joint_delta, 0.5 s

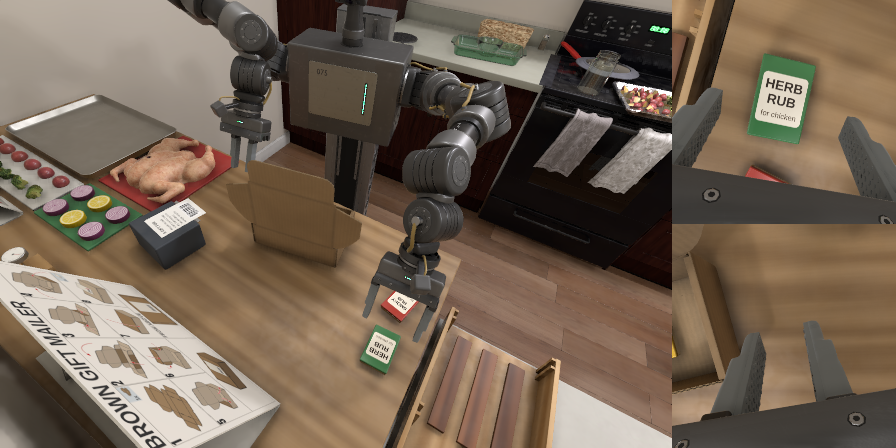R joints 133 17 -114 118 -68 10 12, 518 -133 145, 39 -3 -92, -6 -100 1, 30. L joints 111 21 -124 51 -56 21 -61, 777 314 90, 43 -7 -90, -15 -99 0, 88. Torso joints 608. Base. Camera 1104 276 642, -68 -18 -71, -31 95 6

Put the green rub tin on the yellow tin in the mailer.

R499500500499500500499500 L472493499482519493499500 B500500500
